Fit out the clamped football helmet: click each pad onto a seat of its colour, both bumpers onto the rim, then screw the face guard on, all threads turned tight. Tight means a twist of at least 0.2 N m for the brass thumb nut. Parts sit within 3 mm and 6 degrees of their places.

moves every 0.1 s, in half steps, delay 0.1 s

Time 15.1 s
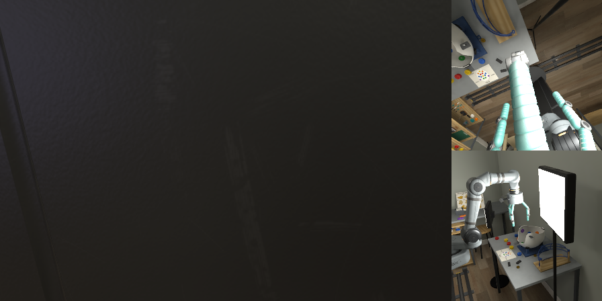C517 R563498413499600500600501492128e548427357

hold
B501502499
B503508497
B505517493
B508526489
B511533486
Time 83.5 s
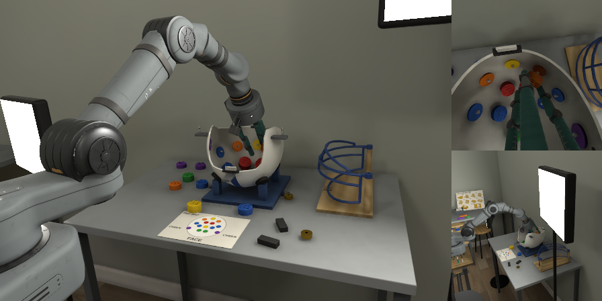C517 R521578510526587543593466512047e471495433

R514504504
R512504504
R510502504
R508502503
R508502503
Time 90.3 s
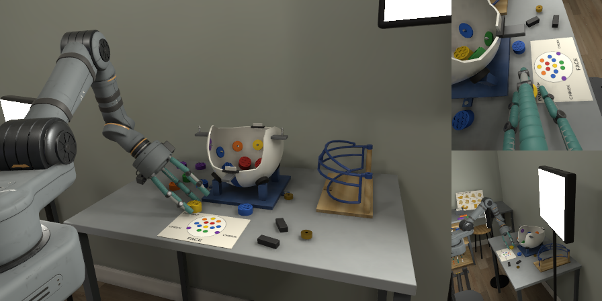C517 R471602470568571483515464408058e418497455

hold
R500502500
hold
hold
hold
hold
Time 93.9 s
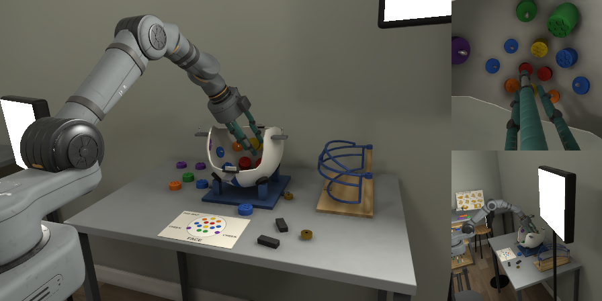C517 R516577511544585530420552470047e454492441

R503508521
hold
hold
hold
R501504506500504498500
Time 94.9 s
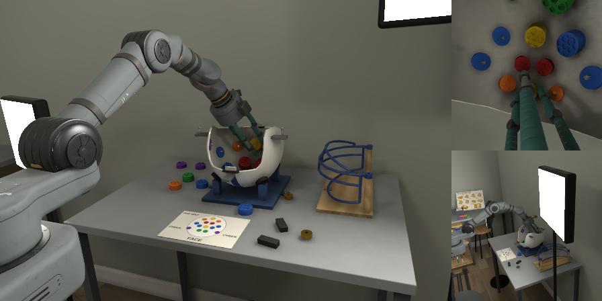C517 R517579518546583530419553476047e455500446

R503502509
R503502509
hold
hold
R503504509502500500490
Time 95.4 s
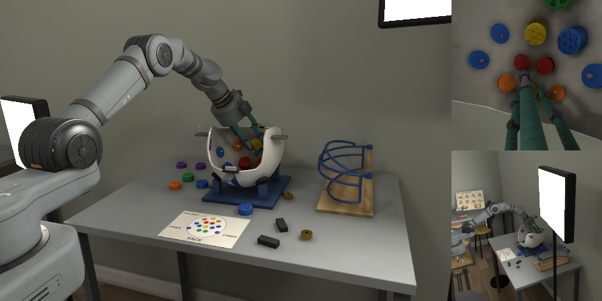C517 R518580519546583530419553477047e456502448

R504504515502498498500
R505506521
R506508525502496498500
R504508525
hold
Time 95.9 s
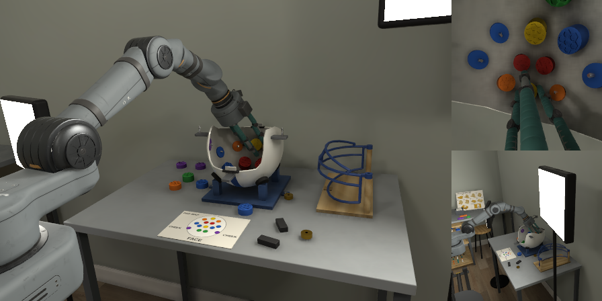C517 R518580519546583531419554477046e456503448

R504506515502498498500
R501502506502498500505
R500500502500500500500
R500500498
R498498498
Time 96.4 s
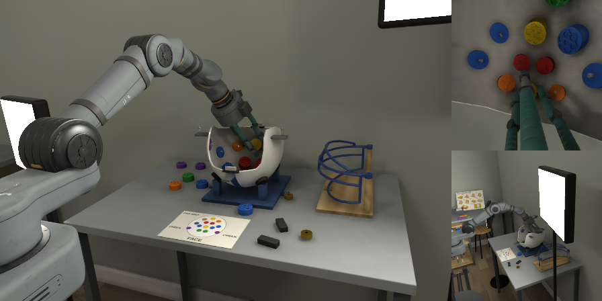C517 R518580519546583531419554477047e456502448

hold
hold
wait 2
R500500498500500500510
R498500498500500500509
R497494495
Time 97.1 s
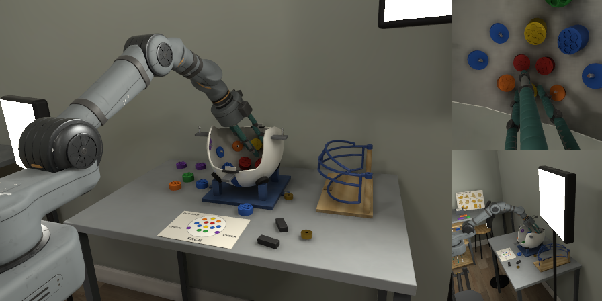C517 R518580519546583531419554477049e456501447

R491488491
R486480484
R483470477498496500500
R484456475490488496500
R484444475485480494500
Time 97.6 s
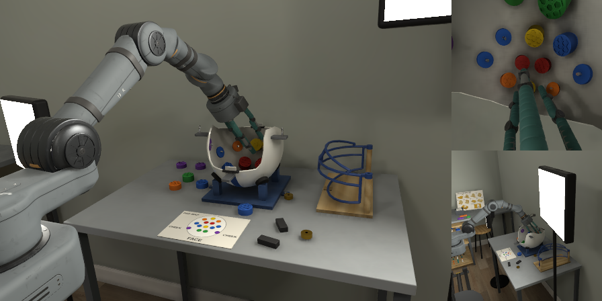C517 R515574515546583531420554474056e453495444

R478434482481476491500
R472430488479472489505
R466430495479472489500
R464436500479472489500
R459446504478472486500
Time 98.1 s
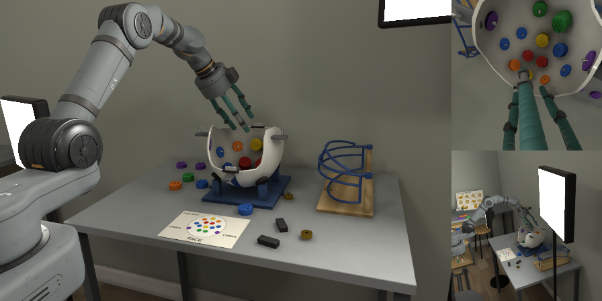C517 R507556512547584528435554447061e448486439

R457456505478472486500
R452466507478474486500
R453476505478474486500
R451488505478474486500
R453496503478474488500
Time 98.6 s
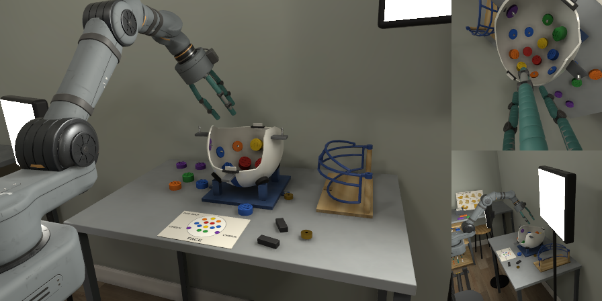C517 R495546513550583523459547421061e439484440

R453506503478474488500
R453512505478474486500
R453518505478474486500
R453522503478474488500
R457528501475474490500
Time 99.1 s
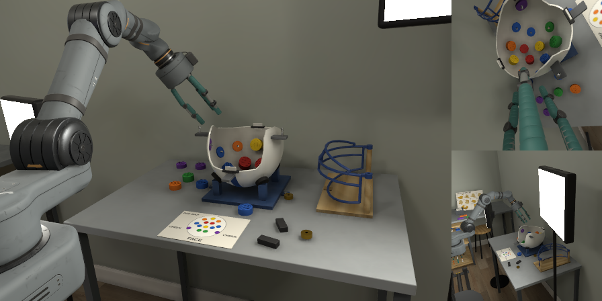C517 R482549514555582519486531406061e430484442

R461532504475476490500
R463540504475476490500
R467544503475474490500
R475550502477474490500
R480556501477474490500
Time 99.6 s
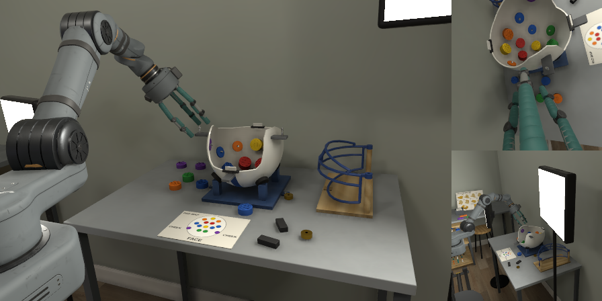C517 R472559515558580514512508401061e423488447

R486562498475474492500
R488566498475474492500
R493572495475476492500
R495576493477474492500
R501576492479476495500
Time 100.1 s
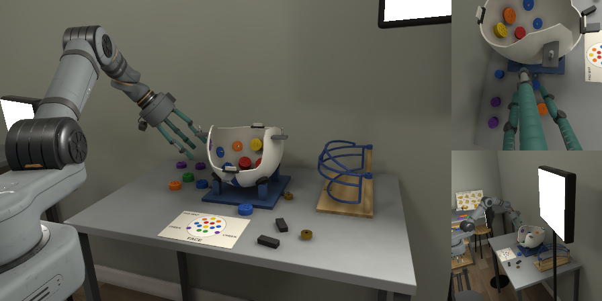C517 R469577514562578509536483408061e420495453

R507570493481480495500
R509556497484484496500
R508540499488488496500
R504520499
R502506498
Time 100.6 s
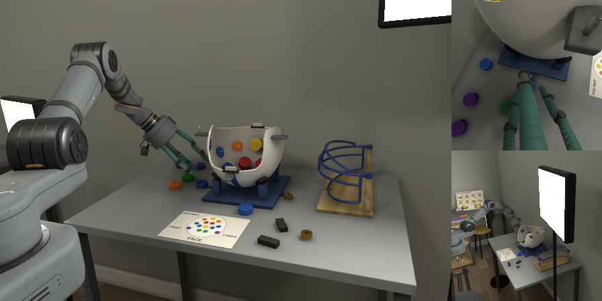C517 R470593513564576507548467419061e420503458

hold
hold
R506516501
R512530502
R514534504
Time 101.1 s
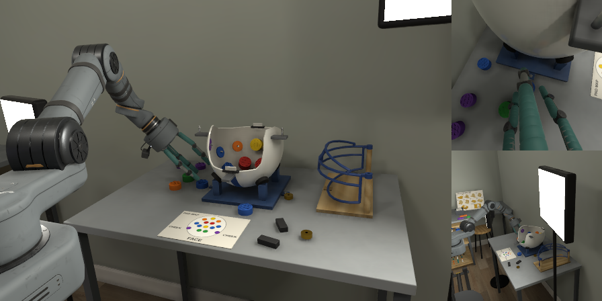C517 R471595513564577507548468419061e421504459

R512532504
R508524501
R506516501
R502510500
R502506500500500500481
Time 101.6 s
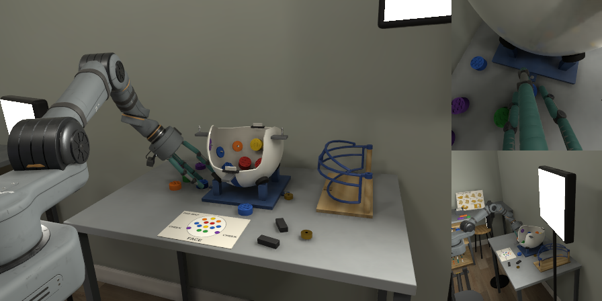C517 R474602514564577507548468419061e423509461

hold
R502502500
hold
hold
hold
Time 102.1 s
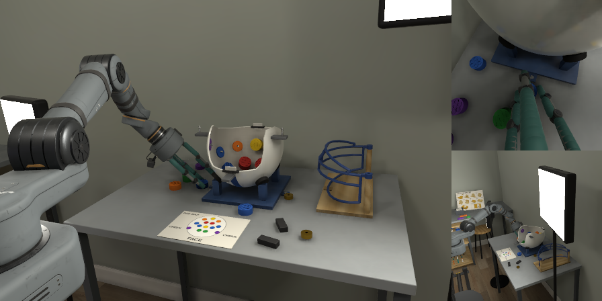C517 R474603514564577507548468419048e423510462

R500500500500500500494
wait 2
R496484501498498500500
R490464500496494501500
R486448502491488503500
R487440506485480504500
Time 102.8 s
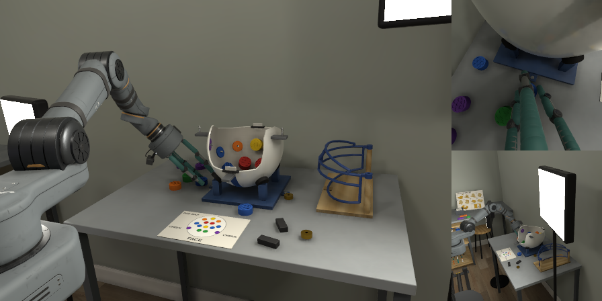C517 R473599514564577508550467420047e423507460

R490430513481476503500
R492426515479472503500
R493424517479470505500
R499426518479470505500
R504430515481470503500
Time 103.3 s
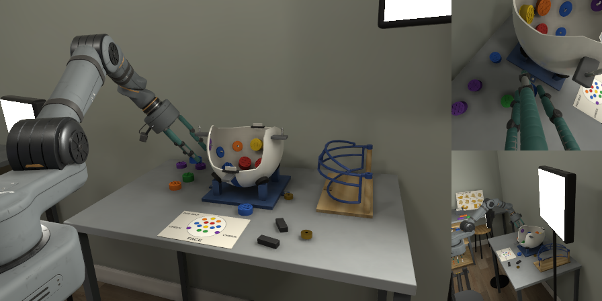C517 R470580517558581509569458441047e423498456

R508432513481468503500
R513434506481468503500
R518440501483468503500
R525442496484466502500
R528444490484466502500
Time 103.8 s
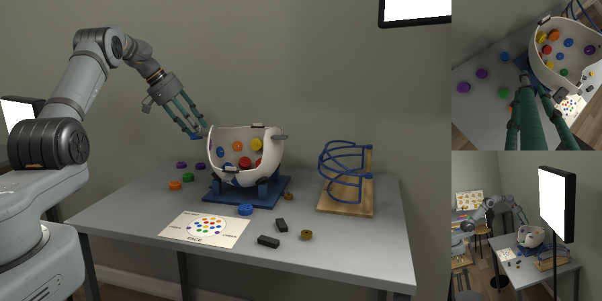C517 R472561520551585512584454472047e427495453

R533450485486466502500
R537456481485466504500
R542462478486466502500
R544470478486466502500
R546478477488466502500
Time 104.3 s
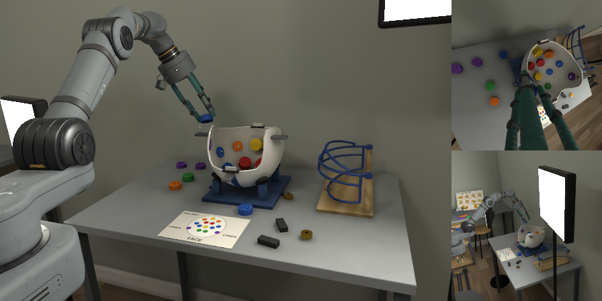C517 R482548516544588515589454507047e435491448

R548488475488466500500
R548500475488466500500
R544512476490466500500
R542528478490466500500
R538540478492464499500
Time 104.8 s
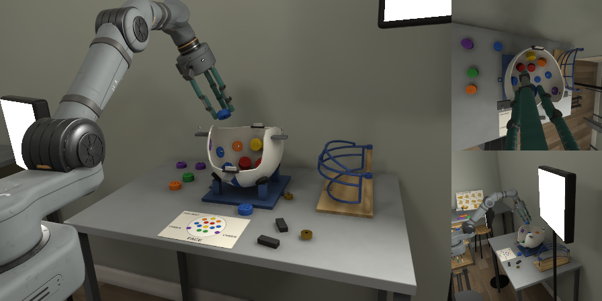C517 R494546509537591519581458540047e446487441

R534552479492464499500
R531560481492464499500
R529566482492464497500
R529572484495464495500
R531578483495466495500
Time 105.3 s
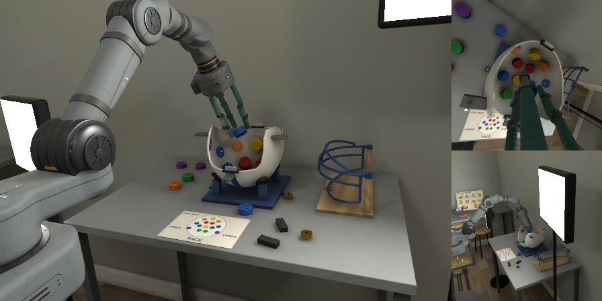C517 R504561503532592523561461569047e454485433

R533580483495466495500
R535576483495468495500
R535568483495472495500
R530552488497480493500
R522536491499488496500
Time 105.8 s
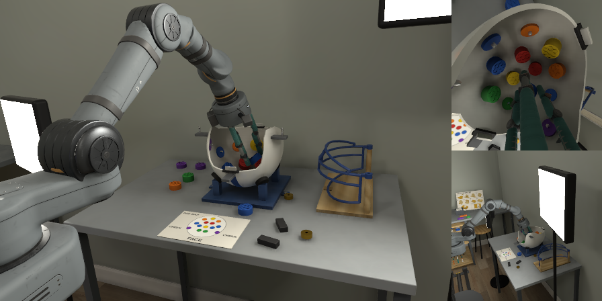C517 R513582498528592528535463586047e464489432

R511518496498494498500
hold
hold
hold
R505506497
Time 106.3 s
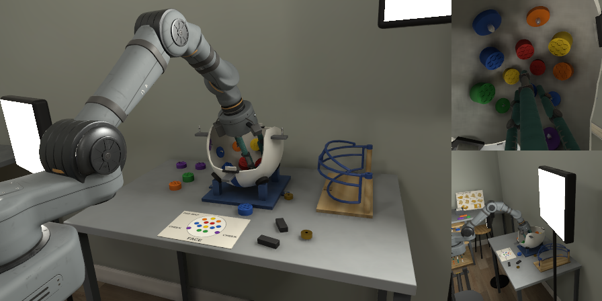C517 R516587497529591529529463588047e467491432

R511510494
R511510496
R509508497
R507506497
R507506497
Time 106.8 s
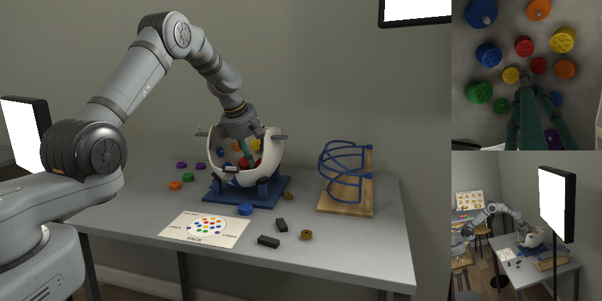C517 R518589496529592528529463588047e469493432

R507506497
R507506497
hold
hold
R509510495498500500490
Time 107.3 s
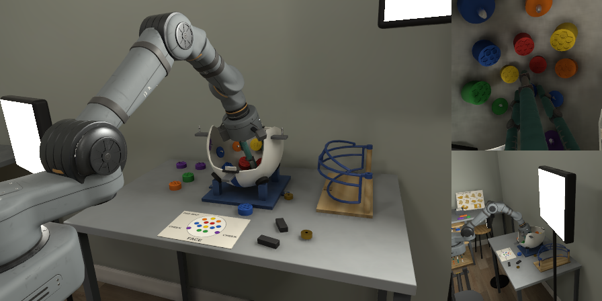C517 R519590496529591529529463588047e470493432

R514516490498502500500
R521524485498504502500
R525530480
R527532480
R523530481
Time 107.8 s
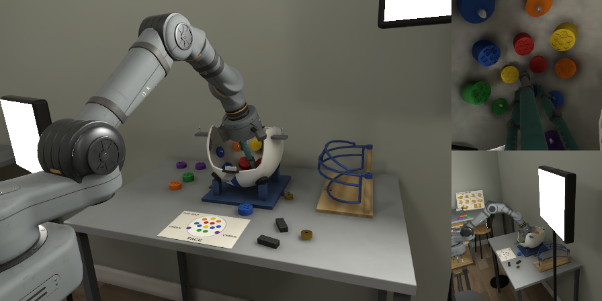C517 R519590496529591529529463588047e470494432

R514520488496502501500
R507510495498500502505
R502504498
R500500500498500500500
R500500500
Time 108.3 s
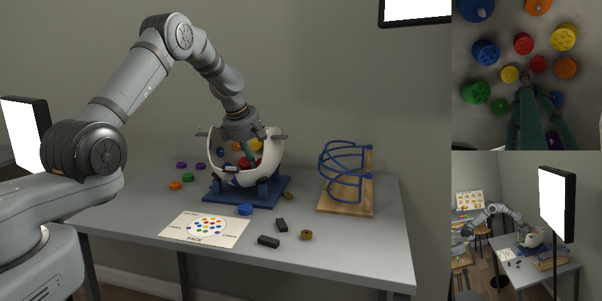C517 R519590496529591529529463588047e470493431

hold
hold
R500500500500500500510
R500500500500500500509
R496492499
R490486500
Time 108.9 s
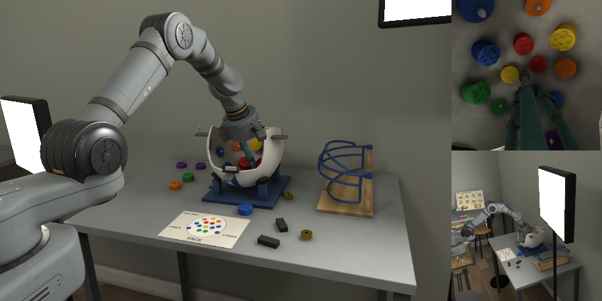C517 R519590496529591529529462588051e470493432

R484474502
R477464503
R469448503498500498500
R463430504497500495500
R458416508495502495500
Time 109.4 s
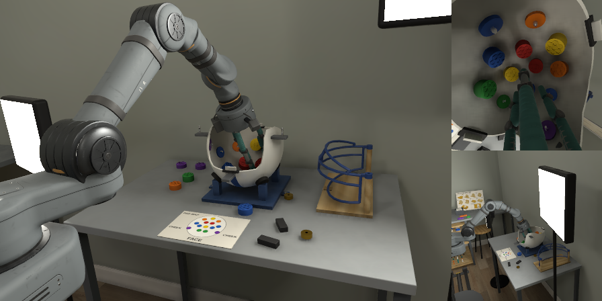C517 R514581496530591529529463588056e465488430

R458408510495502493505
R453406513493502493500
R449410514493502491500
R439420517494502489500
R429430517492500489500
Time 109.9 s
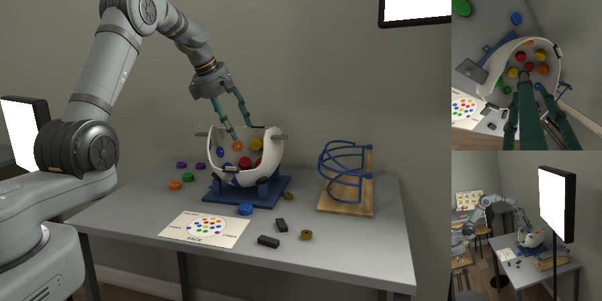C517 R502556499536590524527465590061e451480428

R416444519492500489500
R408458520492502487500
R404472521490502484500
R400484521490500484500
R399496523490500484500
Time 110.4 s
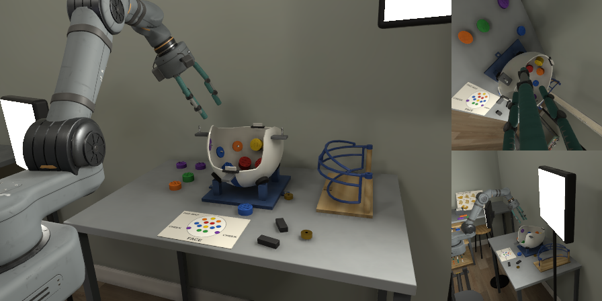C517 R479542505546587517524469592061e434479434

R399506523490500484500
R404522521490500484500
R412540521492500487500
R435564514497498493500
R456586507500494500500
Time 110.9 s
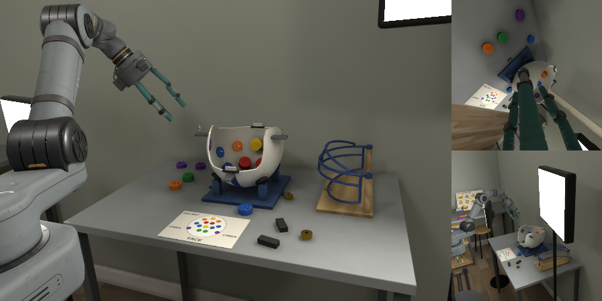C517 R452546511558581510520474594061e413485445

R479598503502494502500
R490604502501494504500
R495606503503494507500
R502604502503496507500
R508594503503496505500
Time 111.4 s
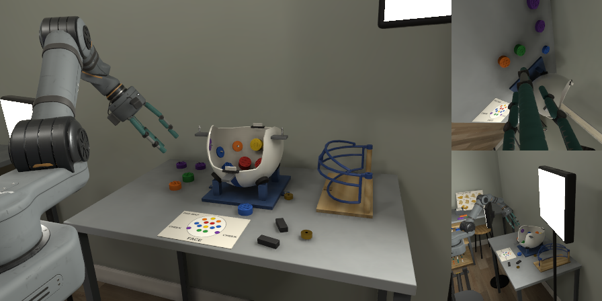C517 R446572513557581514515473595061e411490449

R511580506501496504500
R512560504501496504500
R510542502
R506520501
hold
